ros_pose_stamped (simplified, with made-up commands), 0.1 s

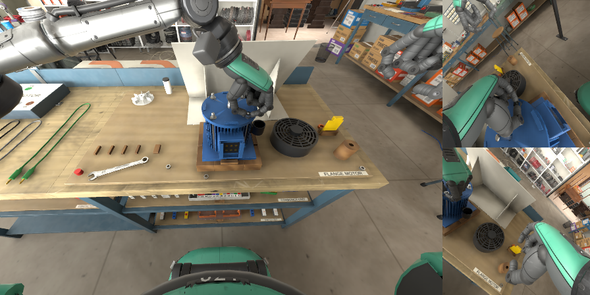R 382 -327 276, 1 0 -100, 99 17 1, 24, tips 16 20 106, 17 74 107, 7 43 74, -10 40 66, -21 39 60. L 429 -80 179, 0 0 -100, 4 100 0, 1, tips 17 -34 107, 19 -57 109, 6 -44 66, -9 -40 59, -21 -40 53. Base. Head -2 43. Camera 144 -2 413, 63 -3 -78, -3 -100 1
right_pose: {position: {x: 0.3825, y: -0.3273, z: 0.2764}, orientation: {x: 0.644, y: 0.765, z: 0.002, w: 0.002}}
right_gripper: {position: 0.0239}
right_thumb: {thumb_x: 0.0162, thumb_y: 0.0198, thumb_z: 0.1060}
right_index: {index_x: 0.0166, index_y: 0.0741, index_z: 0.1073}
right_middle: {middle_x: 0.0066, middle_y: 0.0433, middle_z: 0.0742}
right_ring: {ring_x: -0.0102, ring_y: 0.0400, ring_z: 0.0662}
right_little: {little_x: -0.0215, little_y: 0.0388, little_z: 0.0597}
left_pose: {position: {x: 0.4287, y: -0.0800, z: 0.1794}, orientation: {x: -0.019, y: -1.000, z: -0.001, w: 0.002}}
left_gripper: {position: 0.0014}
left_thumb: {thumb_x: 0.0171, thumb_y: -0.0338, thumb_z: 0.1071}
left_index: {index_x: 0.0192, index_y: -0.0569, index_z: 0.1091}
left_middle: {middle_x: 0.0062, middle_y: -0.0435, middle_z: 0.0661}
left_ring: {ring_x: -0.0094, ring_y: -0.0397, ring_z: 0.0586}
left_little: {little_x: -0.0209, little_y: -0.0404, little_z: 0.0530}
base: {forward: 0.0000, left: 0.0000, turn_left: 0.000}
head: {pan: -0.034, tilt: 0.749}

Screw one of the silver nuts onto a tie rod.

right_pose: {position: {x: 0.3822, y: -0.3279, z: 0.2759}, orientation: {x: 0.644, y: 0.765, z: 0.002, w: 0.002}}
right_gripper: {position: 0.0238}
right_thumb: {thumb_x: 0.0161, thumb_y: 0.0196, thumb_z: 0.1060}
right_index: {index_x: 0.0158, index_y: 0.0745, index_z: 0.1077}
right_middle: {middle_x: 0.0066, middle_y: 0.0429, middle_z: 0.0738}
right_ring: {ring_x: -0.0103, ring_y: 0.0399, ring_z: 0.0656}
right_little: {little_x: -0.0214, little_y: 0.0387, little_z: 0.0591}
left_pose: {position: {x: 0.4279, y: -0.0820, z: 0.1801}, orientation: {x: -0.254, y: -0.967, z: -0.002, w: 0.002}}
left_gripper: {position: 0.0000}
left_thumb: {thumb_x: 0.0200, thumb_y: -0.0498, thumb_z: 0.0971}
left_index: {index_x: 0.0213, index_y: -0.0418, index_z: 0.0992}
left_middle: {middle_x: 0.0062, middle_y: -0.0435, middle_z: 0.0637}
left_ring: {ring_x: -0.0094, ring_y: -0.0407, ring_z: 0.0572}
left_little: {little_x: -0.0208, little_y: -0.0404, little_z: 0.0519}
base: {forward: 0.0000, left: -0.0001, turn_left: 0.000}
